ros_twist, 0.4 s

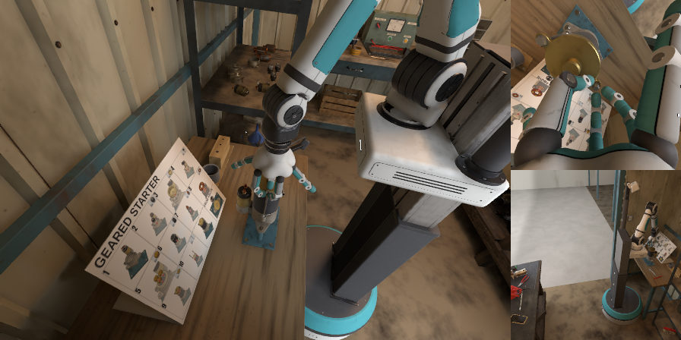R 365 246 1024, 0 0 -100, 4 100 0, 19, tips 0 -18 147, 112 -36 130, 10 14 146, -10 14 146, -113 -36 129. Camera 325 665 1498, 14 -70 -70, -96 -27 8

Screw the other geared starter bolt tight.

twist: {linear: {x: 0.001, y: -0.001, z: 0.000}, angular: {x: 0.01, y: 0.00, z: 1.96}}
gripper: {position: 0.019}
thumb: {thumb_x: 0.000, thumb_y: 0.000, thumb_z: 0.000}
index: {index_x: 0.000, index_y: 0.000, index_z: 0.000}
middle: {middle_x: 0.000, middle_y: 0.000, middle_z: 0.000}
ring: {ring_x: 0.000, ring_y: 0.000, ring_z: 0.000}
little: {little_x: 0.000, little_y: 0.000, little_z: 0.000}
